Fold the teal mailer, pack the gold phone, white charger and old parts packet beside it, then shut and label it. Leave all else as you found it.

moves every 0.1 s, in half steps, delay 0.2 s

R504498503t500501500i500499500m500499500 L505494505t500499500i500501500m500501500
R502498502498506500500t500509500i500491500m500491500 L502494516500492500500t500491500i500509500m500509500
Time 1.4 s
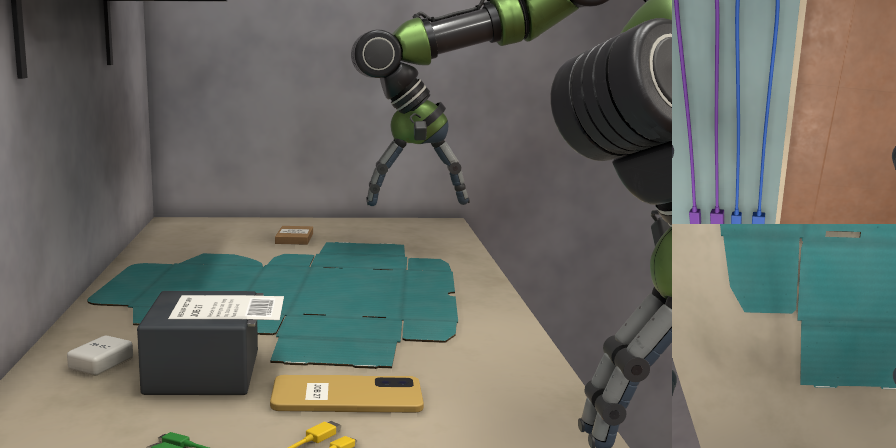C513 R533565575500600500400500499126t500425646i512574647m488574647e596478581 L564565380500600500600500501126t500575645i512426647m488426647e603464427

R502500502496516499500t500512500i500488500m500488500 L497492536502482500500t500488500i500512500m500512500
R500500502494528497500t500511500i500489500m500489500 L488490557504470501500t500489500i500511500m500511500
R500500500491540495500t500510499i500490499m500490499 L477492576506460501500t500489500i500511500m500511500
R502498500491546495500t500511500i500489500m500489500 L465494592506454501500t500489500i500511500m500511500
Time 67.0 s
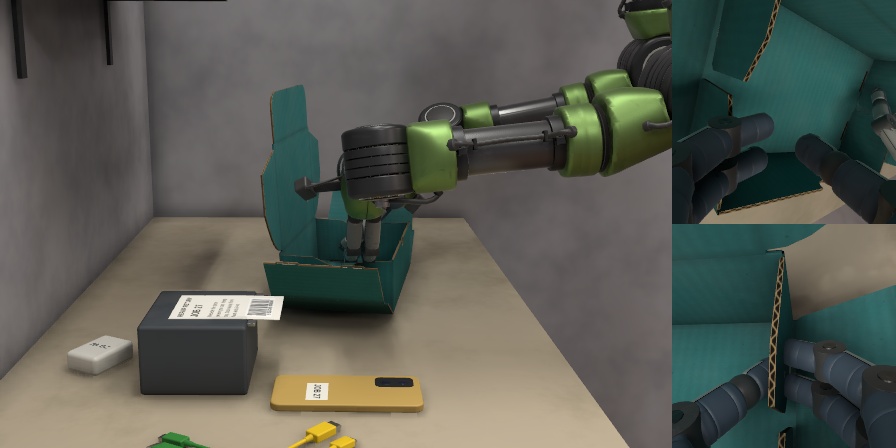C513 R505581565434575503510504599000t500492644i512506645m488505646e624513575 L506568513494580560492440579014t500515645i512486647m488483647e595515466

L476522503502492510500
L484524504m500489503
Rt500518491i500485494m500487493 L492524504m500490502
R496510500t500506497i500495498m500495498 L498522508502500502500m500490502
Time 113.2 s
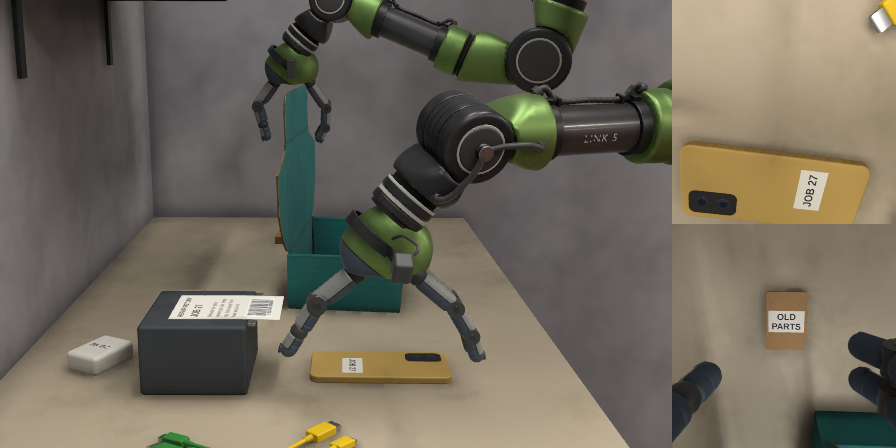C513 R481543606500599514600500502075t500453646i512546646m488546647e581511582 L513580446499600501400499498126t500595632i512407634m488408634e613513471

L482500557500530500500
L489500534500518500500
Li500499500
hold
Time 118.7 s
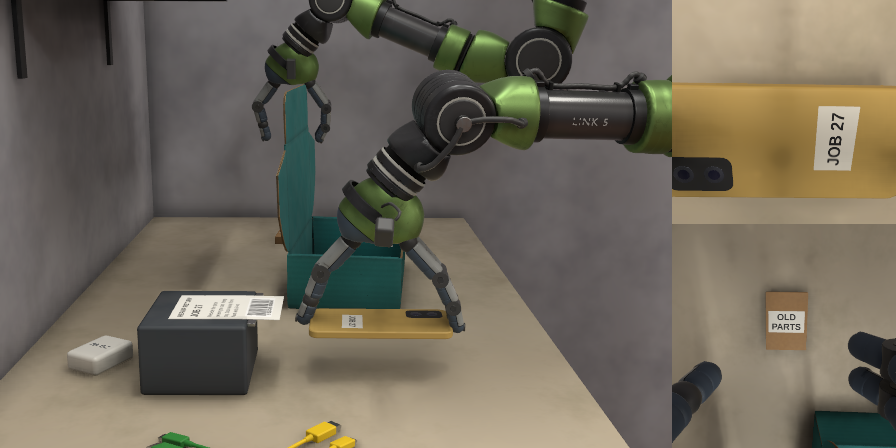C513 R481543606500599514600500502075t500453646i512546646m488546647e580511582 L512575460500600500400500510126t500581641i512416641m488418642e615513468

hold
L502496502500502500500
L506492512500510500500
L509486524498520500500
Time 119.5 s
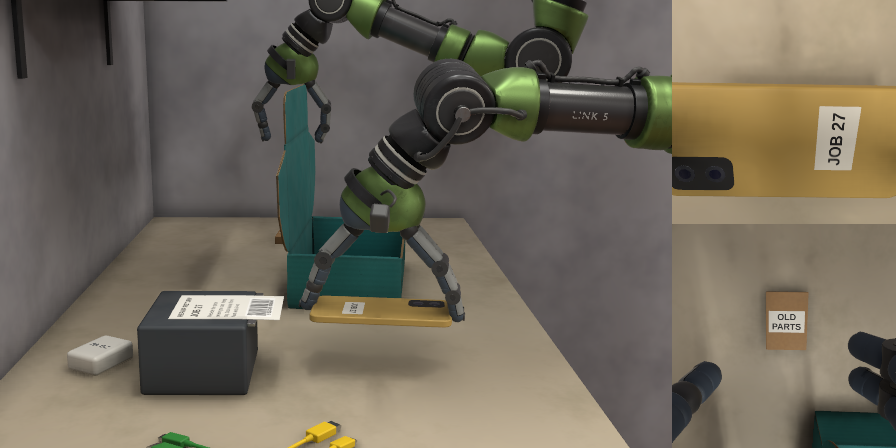C513 R481543606500599514600500502075t500453646i512546646m488546647e580511582 L513573464500600499402500521126t500582641i512417641m488418642e616513468

L508464578500550502500
L505464584500552502500
L503464588502552500500
L503464592502552500500
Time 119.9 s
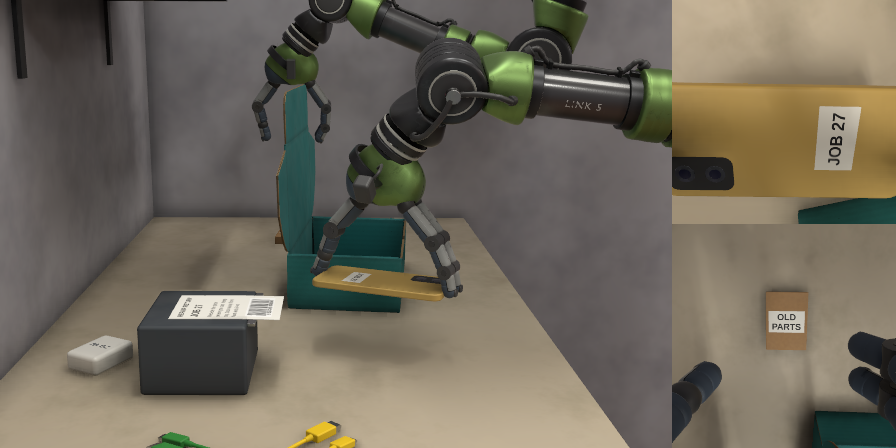C513 R481543606500599514600500502075t500453646i512546646m488546647e580511582 L514568476499600498412500547126t500582641i512417641m488418642e616513466

L503466594502552500500
L503468596502552500500
L503472598502552500500
L501476600502552500500
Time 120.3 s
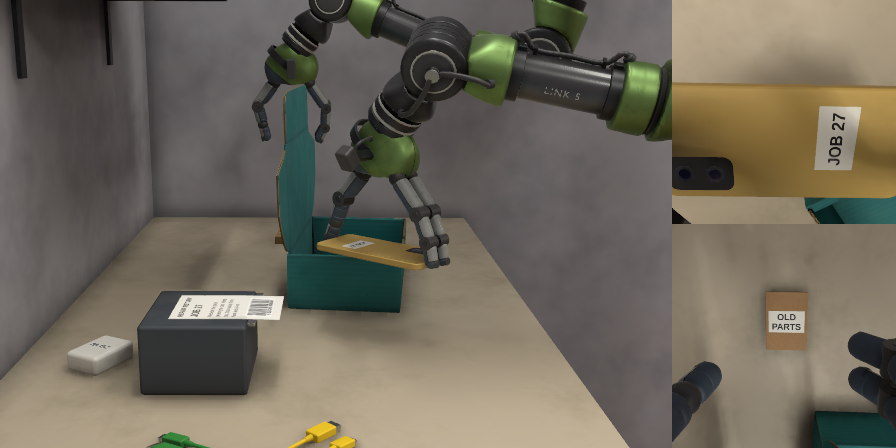C513 R481543606500599514600500502075t500453646i512546646m488546647e580511582 L514562491499600499429500570126t500582641i512417641m488418642e613514463

L501482600502552500500
L499484600500552500500
L499488598502552500500
L497492596502552500500
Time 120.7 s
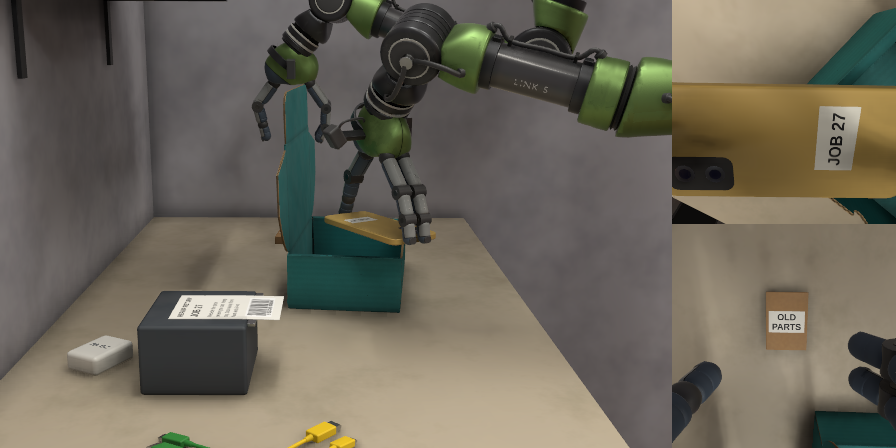C513 R481543606500599514600500502075t500453646i512546646m488546647e580511582 L514559507498600500452500588126t500582641i512417641m488418642e605514463

L495498592502552498500
L493502588502552498500
L492510582500550498500
L490520576500550498500i500515506
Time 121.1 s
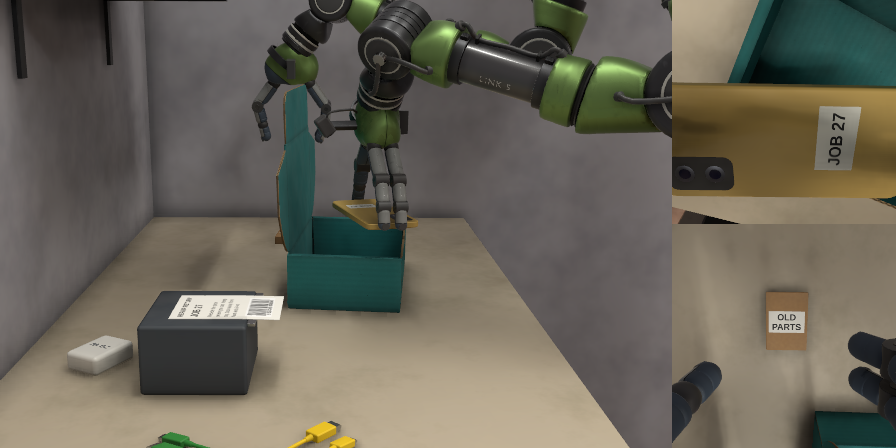C513 R481543606500599514600500502075t500453646i512546646m488546647e581511582 L513558522499600500479500598126t500582641i512417641m488418642e596515467

L490532566500546498500
L488544554500540498500
L491564534500526500500
L495582518
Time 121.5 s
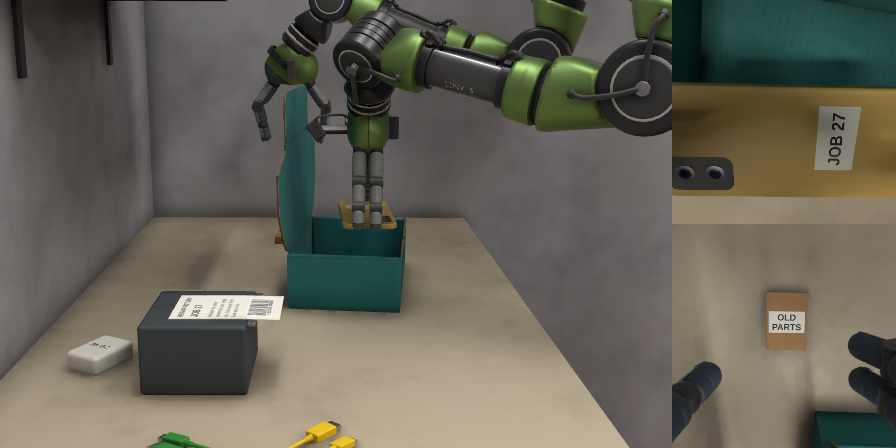C513 R481543606500599514600500502075t500453646i512546646m488546647e581511582 L511562534500600500506500600126t500582641i512416641m488418642e586514473

L500592506
L502590500502502500500
L502578498
L502560498
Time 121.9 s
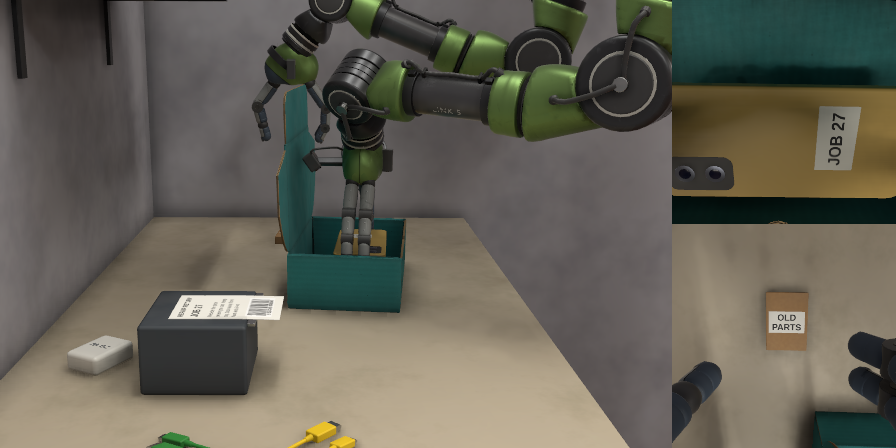C513 R481543606500599514600500502075t500453646i512546646m488546647e581511582 L510575537500600500515500599126t500582641i512416641m488418642e581513476

L502542498
L502528498
L502516498
L502510498
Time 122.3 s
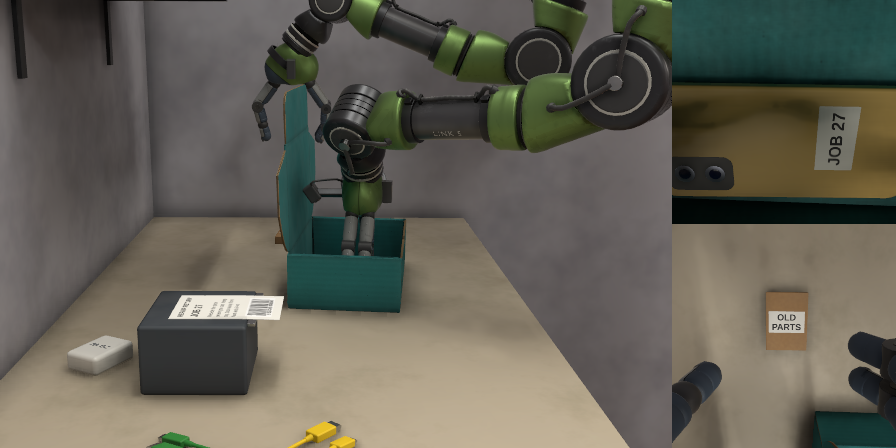C513 R481543606500599514600500502075t500453646i512546646m488546647e581511582 L510585537500600500515500599126t500582641i512416641m488418642e580513476

hold
hold
hold
hold
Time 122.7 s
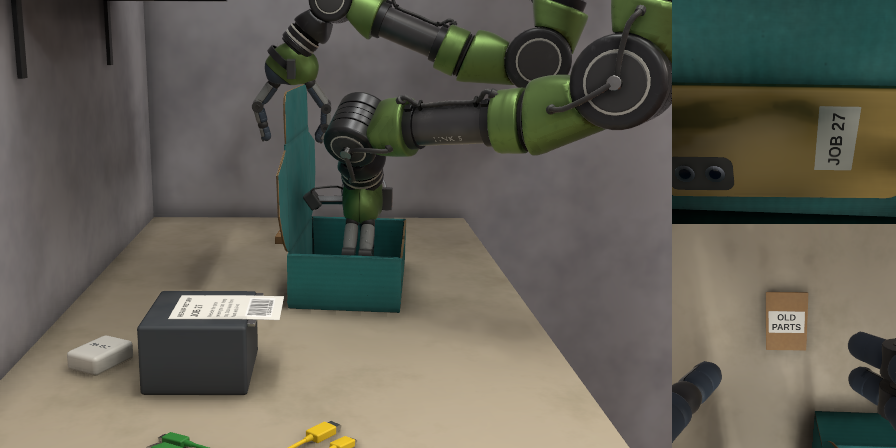C513 R481543606500599514600500502075t500453646i512546646m488546647e581511582 L510587537500600500515500599126t500582641i512416641m488418642e580513476

Lt500489504i500507503m500510504
Lt500500501i500500501m500500501
Lt500502499i500498499m500498499
Lt500503498i500498498m500498498
Lt500503497i500497497m500497497
Lt500505496i500496496m500495495
Li500497498m500495497
Lt500503498
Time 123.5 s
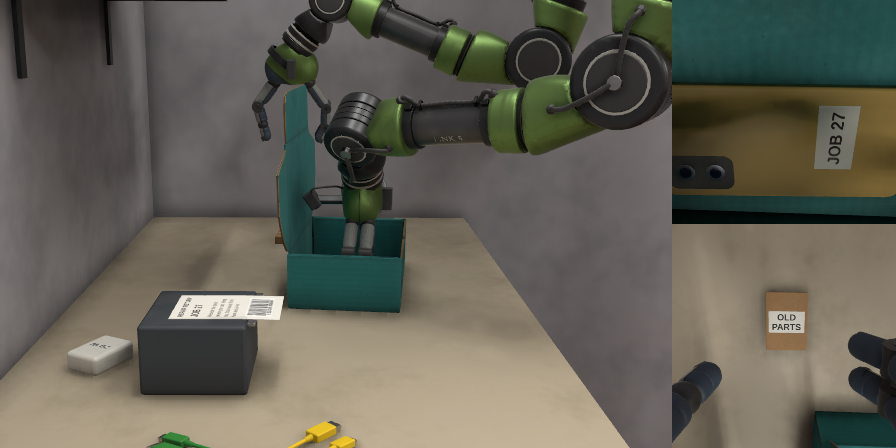C513 R481543606500599514600500502075t500453646i512546646m488546647e581511582 L510587537500600500515500599126t500585639i512413639m488415640e580513476

L500494500t500502499
L500486500
L500468500
L502444498
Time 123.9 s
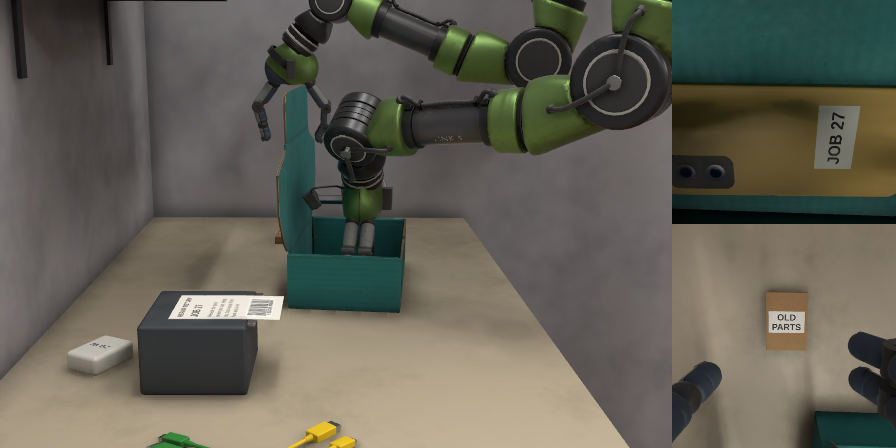C513 R481543606500599514600500502075t500453646i512546646m488546647e581511582 L510587537500600500515500599126t500589636i512411637m488411637e580513476

L502418498
L502392498
L506380490502500502500t500491506i500509506m500511507
L513380478504500504500t500488508i500512508m500514509
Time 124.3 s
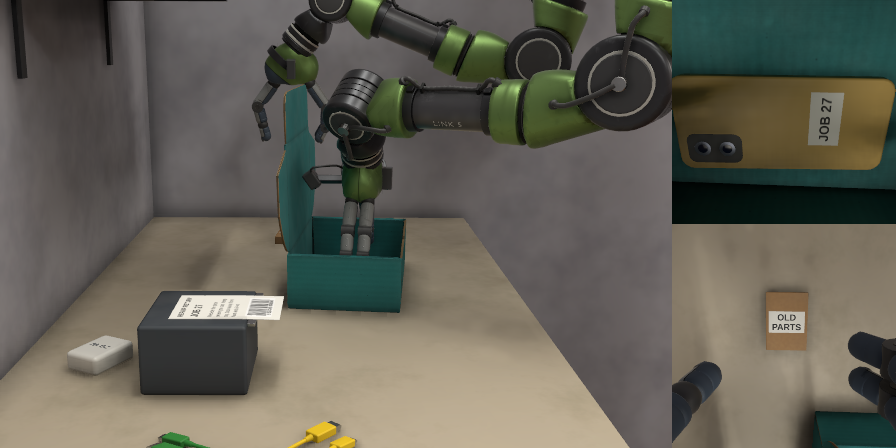C513 R481543606500599514600500502075t500453646i512546646m488546647e581511582 L510578537500600500515500599126t500590636i512411637m488411637e581513476

L517388461510500508500t500488508i500512508m500514508
L516396446514502510500t500488505i500512505m500514504
L510406432518502513500t500487503i500513503m500514502
L498416422520502513500t500488501i500512502m500511501
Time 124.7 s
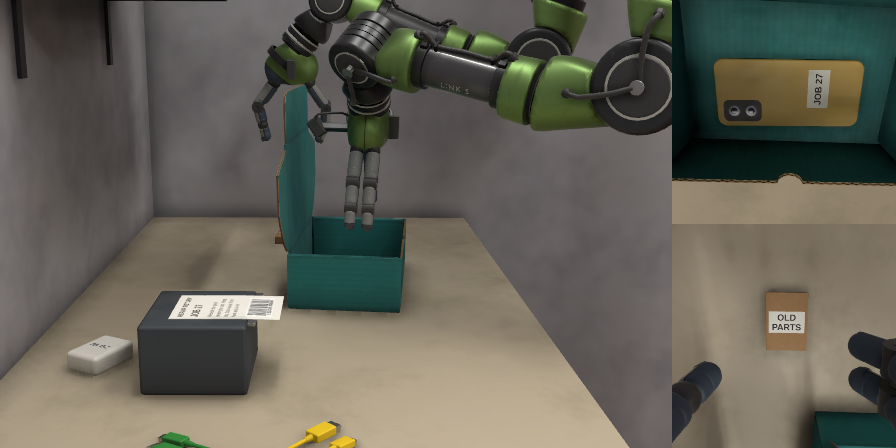C513 R481543606500599514600500502075t500453646i512546646m488546647e581511582 L511559534497600504515497599126t500579644i512422644m488424645e584514473

L485426415522502513500t500488500i500513500m500512500
L471434411522502511500t500489500i500512500m500512500
L457442407522502511500t500489500i500511500m500511500
L445448404522504511500t500489500i500512500m500511500
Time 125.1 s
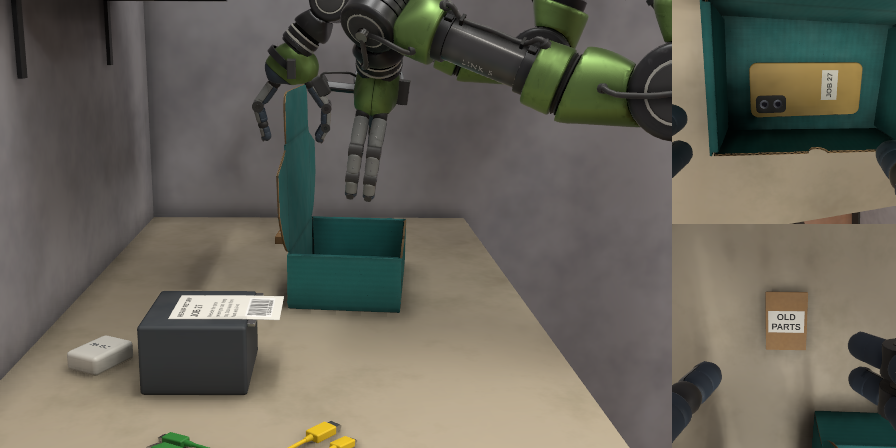C513 R481543606500599514600500502075t500453646i512546646m488546647e581511582 L510546522490598515517487598108t500563646i512438647m488439647e591515468

L433454402522504509500t500490500i500505500m500505500
L425462402522504509500t500496500i500505500m500505500
L417470401520504509500t500500499i500501500m500501500
L409476403516504508500t500495500i500506500m500506500
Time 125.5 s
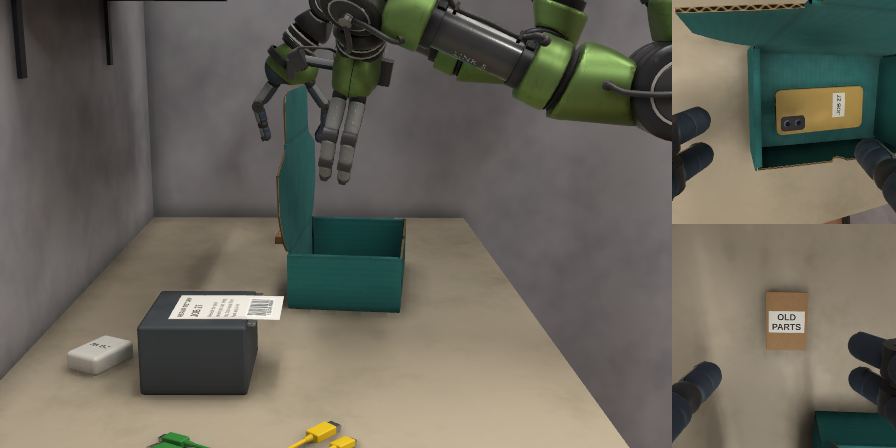C513 R481543606500599514600500502075t500453646i512546646m488546647e581511582 L501538507485595528520475595084t500551646i512449647m488450647e589515467

L403484407512504508500t500498500i500503500m500501500
L399492411508504510500t500494500i500504500m500505500
L396500417504504510500t500501500i500499500m500499500
L394508421498506510500t500501500i500499500
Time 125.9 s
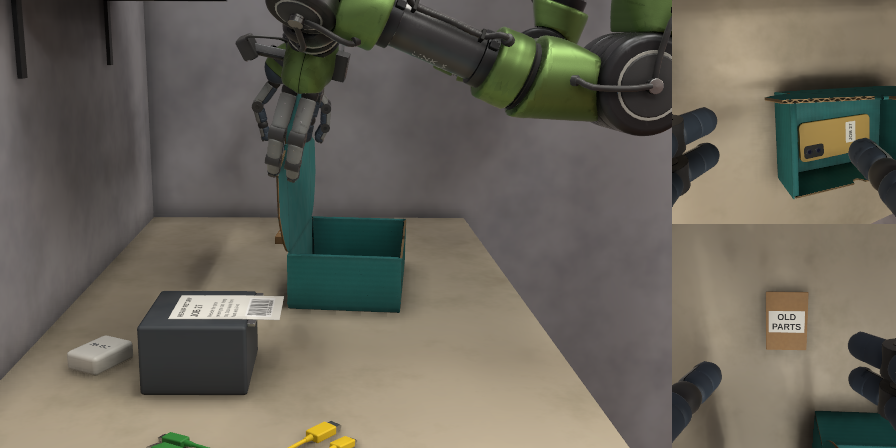C513 R481543606500599514600500502075t500453646i512546646m488546647e581511582 L486534492482591537523468592078t500548646i512453647m488454647e577513464

L394514429492506510500i500499500
L394520435488506510500
L396522441482506509500
L398522447478508509500
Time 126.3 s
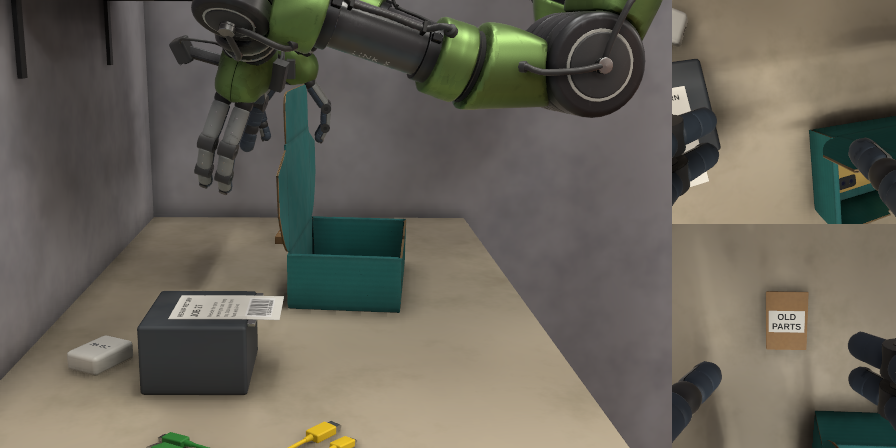C513 R481543606500599514600500502075t500453646i512546646m488546647e581511582 L468536480478591537528470591079t500548646i512452647m488453647e561508459

L401522453476508509500
L407522457476508509500
L415522463476506509500
L423520468476506509500
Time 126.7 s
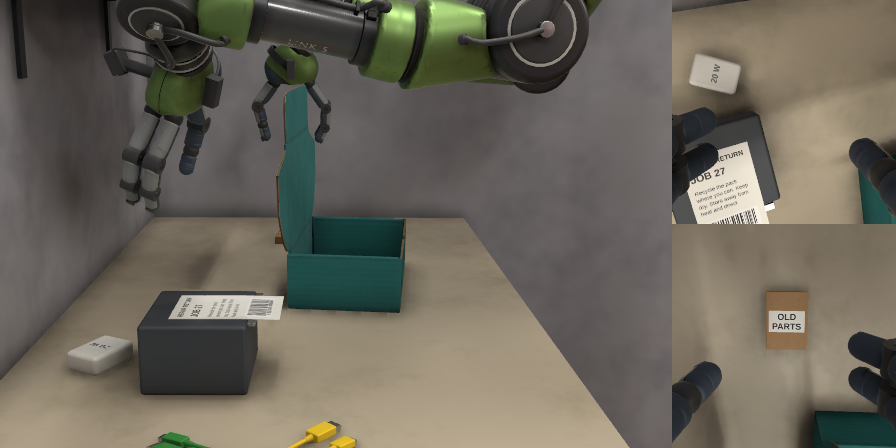C513 R481543606500599514600500502075t500453646i512546646m488546647e581511581 L451540471476593527533481593079t500548646i512452647m488453647e546499456

L435516474476504507500
L447512478480504505500
L462508485484502504500
hold
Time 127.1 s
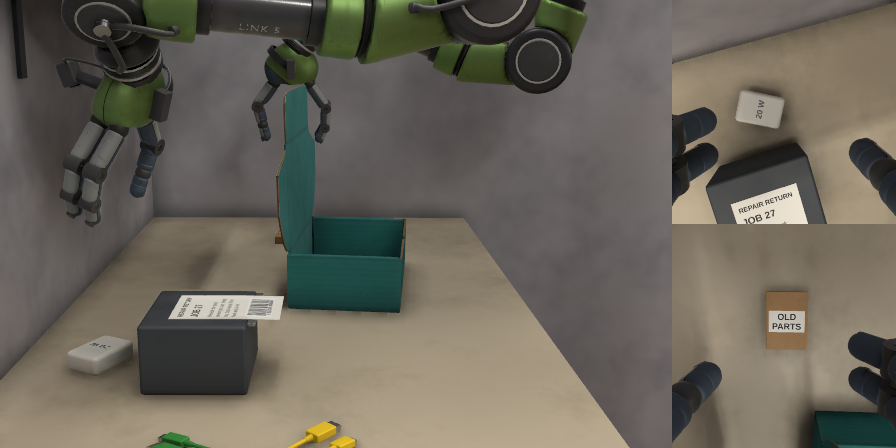C513 R481543605500599514600500502075t500453646i512546646m488546647e581511581 L439544465473595516536495593079t500548646i512452647m488453647e534490455

L492500496
hold
hold
hold
